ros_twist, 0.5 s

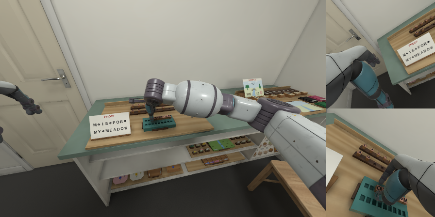R 803 -102 871, 9 -1 -100, 98 -16 9, 13, tips 21 34 153, 23 80 155, 9 56 79. L 637 333 1045, 0 0 -100, -100 0 0, 119, tips 22 14 152, 30 -130 154, 6 -130 154. Base. Head -16 31. Camera 264 -24 1252, 82 -23 -52, -27 -96 0

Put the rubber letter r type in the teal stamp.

right_twist: {linear: {x: 0.128, y: -0.045, z: 0.042}, angular: {x: 0.00, y: 0.00, z: 0.00}}
right_gripper: {position: 0.014}
right_thumb: {thumb_x: 0.000, thumb_y: 0.002, thumb_z: 0.000}
right_index: {index_x: 0.000, index_y: 0.003, index_z: 0.000}
right_middle: {middle_x: -0.002, middle_y: -0.001, middle_z: 0.017}
left_twist: {linear: {x: 0.000, y: 0.000, z: 0.000}, angular: {x: 0.00, y: 0.00, z: 0.00}}
left_gripper: {position: 0.119}
left_thumb: {thumb_x: 0.000, thumb_y: 0.000, thumb_z: 0.000}
left_index: {index_x: 0.000, index_y: 0.000, index_z: 0.000}
left_middle: {middle_x: 0.000, middle_y: 0.000, middle_z: 0.000}
cmd_vel: {linear: {x: 0.000, y: 0.000}, angular: {z: 0.000}}
head: {pan: 0.00, tilt: 0.00}
